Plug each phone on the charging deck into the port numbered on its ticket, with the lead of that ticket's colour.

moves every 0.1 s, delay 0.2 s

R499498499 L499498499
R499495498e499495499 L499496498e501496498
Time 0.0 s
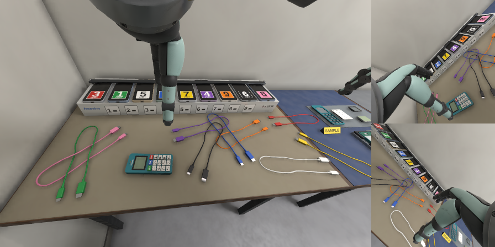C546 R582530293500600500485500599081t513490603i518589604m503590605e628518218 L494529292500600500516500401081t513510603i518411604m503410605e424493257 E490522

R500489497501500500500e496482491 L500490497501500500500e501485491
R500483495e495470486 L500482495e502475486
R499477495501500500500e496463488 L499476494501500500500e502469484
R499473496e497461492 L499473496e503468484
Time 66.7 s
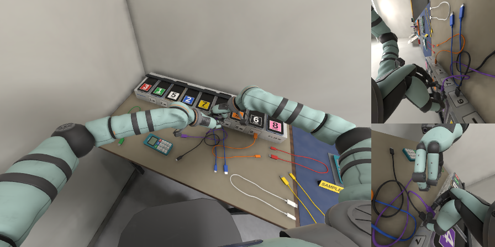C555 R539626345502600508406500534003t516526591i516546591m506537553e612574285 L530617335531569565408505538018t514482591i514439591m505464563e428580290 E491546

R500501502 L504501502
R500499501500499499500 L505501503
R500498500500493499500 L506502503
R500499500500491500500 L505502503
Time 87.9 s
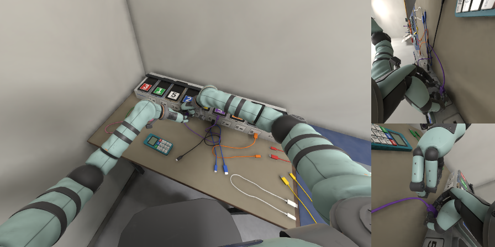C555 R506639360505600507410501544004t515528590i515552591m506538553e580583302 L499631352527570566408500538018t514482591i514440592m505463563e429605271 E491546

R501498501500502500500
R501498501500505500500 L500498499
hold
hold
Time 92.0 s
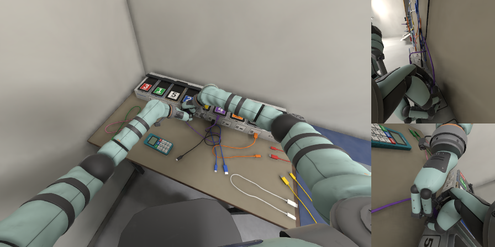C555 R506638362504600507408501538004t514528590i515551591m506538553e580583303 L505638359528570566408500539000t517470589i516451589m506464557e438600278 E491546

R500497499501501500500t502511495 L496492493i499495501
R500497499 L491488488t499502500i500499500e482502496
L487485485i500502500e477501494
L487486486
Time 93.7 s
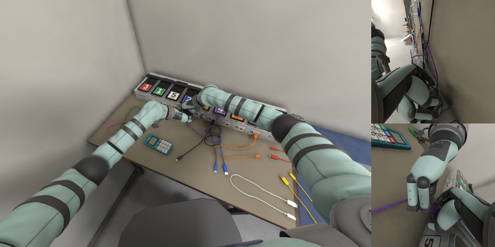C555 R506639362504600508408501539004t514528590i515551591m506538553e580583302 L504637356527570566408500539002t515471591i515450592m506464562e433601276 E491546

Lt500498500
L500498499t500498501m500500501
Lt500499500i500501500
Lt501494497i501506497m500500499
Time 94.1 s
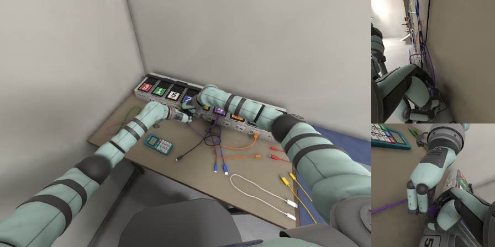C555 R506639362504600508408501539004t514528590i515551591m506538553e580583302 L504638357527570566408500538002t515473590i515452591m505464562e435601276 E491546

L500498499t500498500i500500501m500500501
L500498500t500496499i500502499m500500499
L501498503t499500502i499497502m500500501
L502498505t500500501
R500498500 L503498506
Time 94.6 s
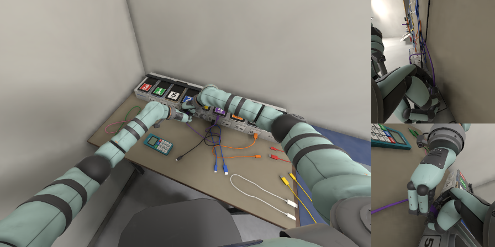C555 R506639362504600508408501539004t514528590i515551591m506538553e580583302 L505638357527570566408500538000t515469590i516454591m505464562e435601277 E491546

R501498501 L503498506
R501498502 L503498508t498501501i499498501
R502498503 L503497508t498501502
R502498504 L503497508t497501502i499497502
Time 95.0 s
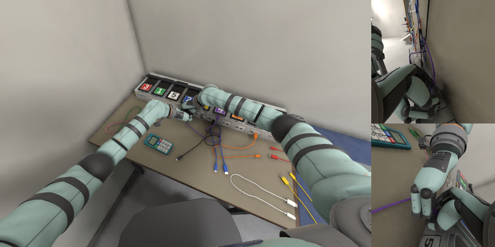C555 R507639362504600508408501539003t514528590i515551591m506538553e580583303 L505638360527570566408500539000t516469590i516453590m505464563e437599279 E491546

Lt498499500i500501501m500500499
R503498503500500500500 Lt499494497i501505499m500500497
L503499507500499500500t499489494i502509496
Li502510496m500500497
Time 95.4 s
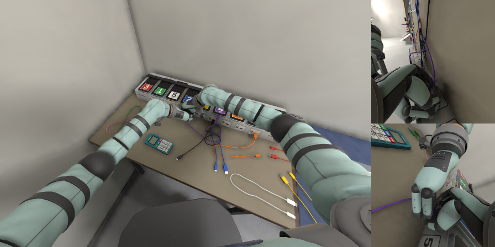C554 R507639363504600508408501539003t515528590i515551591m506538553e579583304 L506638361528570566408500539000t517469589i516453589m505464563e438599280 E491546

R502498503 Lm500500497
R501498501 L502498502
R500498499499500501500 L501496502m500500497
L502497501
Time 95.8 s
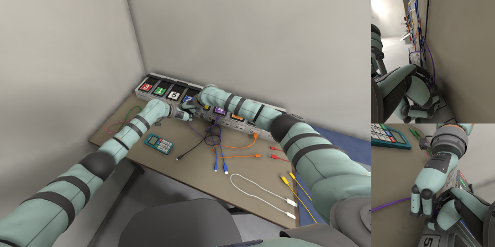C555 R507639363505600508408501538003t515528590i515551591m506538553e579583304 L506639361527570566408499538000t517467588i516453588m505464559e438599280 E491546

Lt500491496i502508497m500500497
Lt500492497
Lt499493498i500506498m500500498
Lt498495498i496503499m500499498
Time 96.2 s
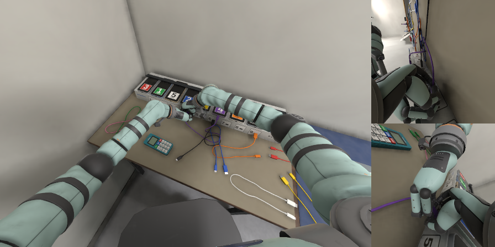C555 R506639362504600508408501538003t515528590i515551591m506538553e580583303 L505638359527570566408500538000t517467588i517455589m505463556e437600278 E491546

L501498501t498496499i496502500
L501497501t498500500i499499500m500500501
Rt503513494 L500497501t499508502i499491502m500502504
Lt498513502i498485502m500501505
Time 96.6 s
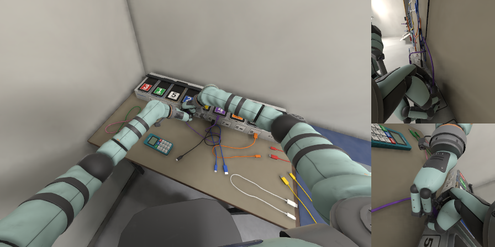C555 R506639362504600508408501538003t515528590i515551591m506538553e580583303 L505638359527570566408500538000t516468589i516455590m505463553e437600278 E491546

R500498499 L500498499t498514503i498485502m500500505
L498495497t497514503i497486502m500500505
R499498498 L496492493t498507500i499495500m500499505
L492488487t500502499i500499500
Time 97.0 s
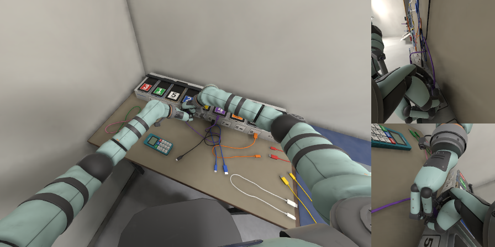C555 R506639362504600508408501538003t515528590i515551591m506538553e579583303 L505638359527569567407500538011t515477590i515443591m505464558e436600278 E491546

L488485484t500499499i500502500
L487486486t500498500
L490489490i500501500
L494493494t500499500
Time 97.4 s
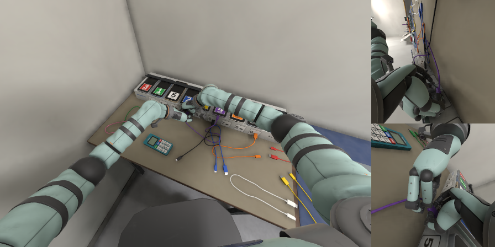C555 R506639362504600507408501538003t515528590i515551591m506538553e579583302 L502634355527570567407499538020t514483591i514438592m505463563e429602275 E491546

hold
hold
hold
Rt501506497i501493496 L499496497t500498500i500502500
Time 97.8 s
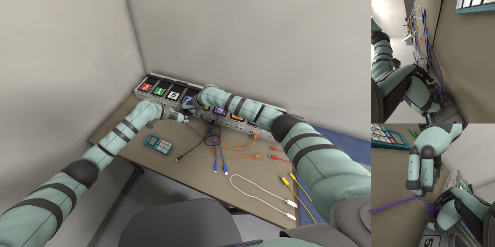C555 R506639362504600507408501538003t515528590i515551591m506538553e579583302 L499631352527570567407500538018t514482591i514439592m505463563e426602274 E491546

Rt501500500i500499500 L498494495t501497499i501504499m500500499
Rt500499500i500501500 L497491492t500499500i500502500
Rt500499500i500502500 L495487489t500498499i500503499
Rt500498500i500502500 L491483484t500493498i501507497m500500498
Rt500498500i500503500 L488478479t500500501i500501500m500501500
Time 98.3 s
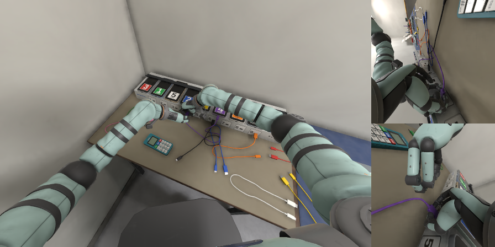C555 R506638361504600507408501538006t515526591i515552591m506538553e579583302 L498629350527570567407500538015t514480590i514442591m505463562e424602273 E491546

R500496499t500495500i499505500m500499504 L483474474t501496499i501505499m500500499
R499491498m500500505 L480472472t500502501i499497502m500500501
R498484494m500499504 L481473473m500500501
R497478491m500499506 L483476476
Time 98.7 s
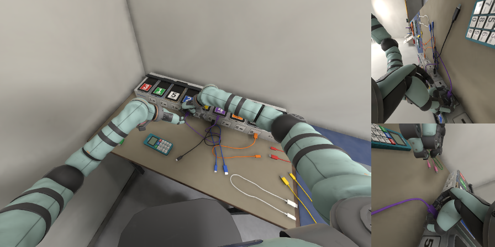C555 R506638361504600507408501538010t514524591i515555591m506538553e580583302 L493620342527569567407499538010t514477590i515445591m505463561e414602269 E491546

R494470486m500500504 L488482482
R493464481m500500504 L493488488
R492465479 L497493494
R492468480
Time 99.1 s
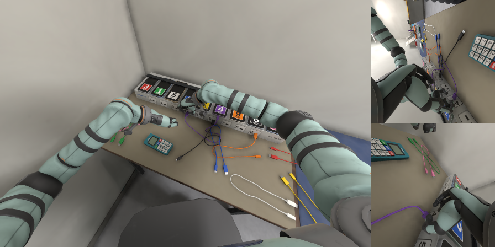C555 R504629358504600508408501539013t514521591i514558591m506536560e583579303 L486611332527569567407499538012t514478590i514443592m505463562e404600265 E491546

R494475485
R497484489
R498491494
hold
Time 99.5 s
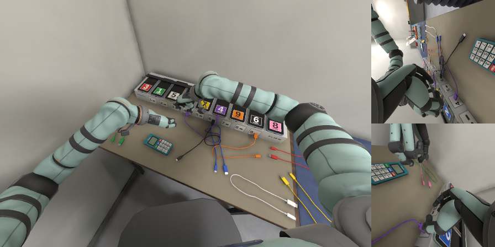C555 R501616350504600508408501539014t514521591i514558591m506537562e586572305 L485610331527570567407500538012t514478590i514443592m505464562e403599265 E491546

hold
hold
Le509509498
L500498499e522521493
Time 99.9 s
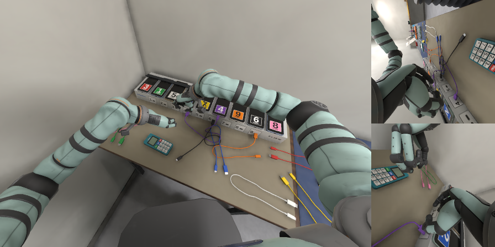C555 R501614349504600507408501538014t514521591i514558591m506537562e586571305 L485610331527570567407500538012t514478590i514443592m505464562e403599265 E491546

Le532527489
Le537527489
L500499499500500500500e540524490
Le540519491
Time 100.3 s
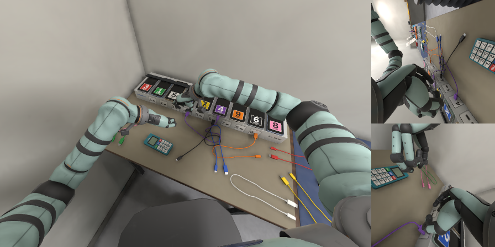C555 R501614349504600507408501538014t514521591i514558591m506537562e586571305 L485609331527570566408500538012t514478590i514443592m505464562e411606262 E491546

Le527511494
hold
hold
L495495499499497500500
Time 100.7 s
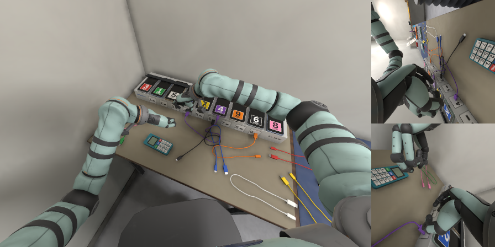C555 R501614349504600507408501538014t514521591i514558591m506537562e586571305 L485610331528570566408500538012t514478590i514443592m505464562e425615257 E491546

L489491498497493499500
L481485497495487498500
L474480497493482498500e487497500
L467475496491478496500e485495501
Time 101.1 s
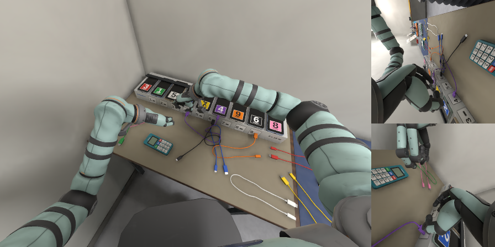C555 R501614349504600507408501538014t514521591i514558591m506537562e586571305 L482607331523572566405502531012t514478590i514443592m505464562e424614257 E491546

L462472497490474494500e481493501
L460471497491472493500e479491501
L460471496492472492500e479490501
L460470496493472490500e480490501
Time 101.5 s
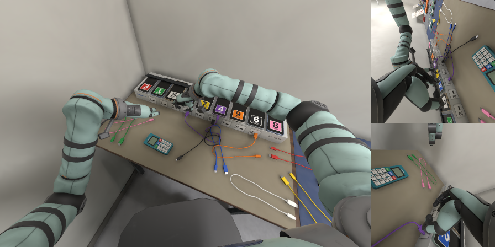C555 R501614349504600507408501538014t514521591i514558591m506537562e586571305 L466597330505579561401511495012t514478590i514443592m505464562e417612257 E491546

L459470497494471489500e481489501
L459471497495471489500e482489500
L460471496497471488500e482489499
L460471496499470488500e483490499
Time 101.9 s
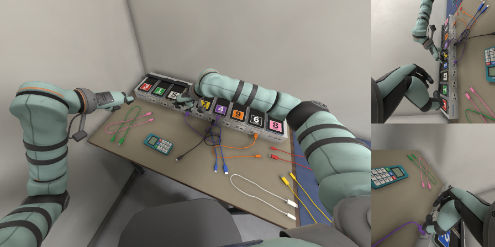C555 R501614349504600507408501538014t514521591i514558591m506537562e586571305 L447585328494585552415522453012t514478590i514443592m505464562e408608257 E491546

L460472496501471488500e486490500
L464475496502474489500e489491500
L470479496502477491500e491492501
L479484497502483494500e495494502
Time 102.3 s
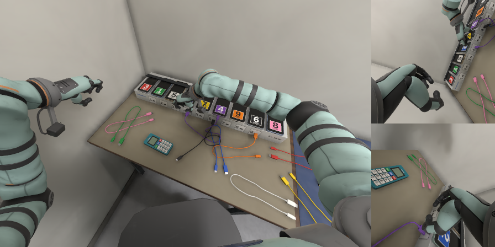C555 R501614349504600507408501538014t514521591i514558591m506537562e586571305 L429573327489588547448535422012t514478590i514443592m505464562e400603257 E491546

L487489498502489496500
L494494499
L499497499
hold
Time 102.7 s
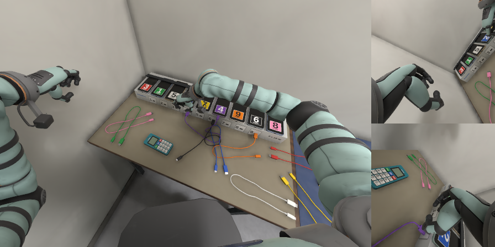C555 R501614349504600507408501538014t514521591i514558591m506537562e586572305 L421567326486588546470541414012t514478590i514443592m505464562e397600257 E491546

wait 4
L502499499
hold
hold
hold
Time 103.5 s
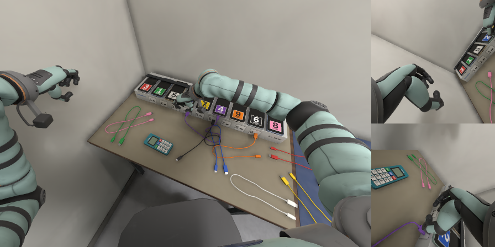C555 R501614349504600507408501538014t514521591i514558591m506537562e586572305 L421567326486588546470541414012t514478590i514443592m505464562e397600257 E491546

L500498498e507504504
Le519509510
Le528511513
Le529510513
